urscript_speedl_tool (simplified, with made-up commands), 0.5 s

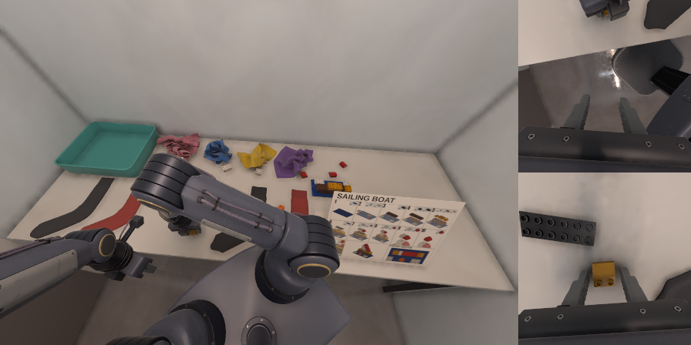R -284 793 253, 0 100 0, 100 0 7, 46. L -339 610 91, 0 100 0, 94 0 -35, 44. Base. Head -33 55. Camera 811, 0 82 58, 100 0 0

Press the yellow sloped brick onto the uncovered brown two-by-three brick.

right: speedl(in_tool([0.000, 0.000, -0.001, 0.00, 0.00, 0.01]), a=5)
right: rq_move(235)
left: speedl(in_tool([0.000, 0.000, 0.000, 0.00, 0.00, 0.00]), a=5)
left: rq_move(153)
set_base([0.000, 0.000, 0.000])
set_head([0.00, 0.00])
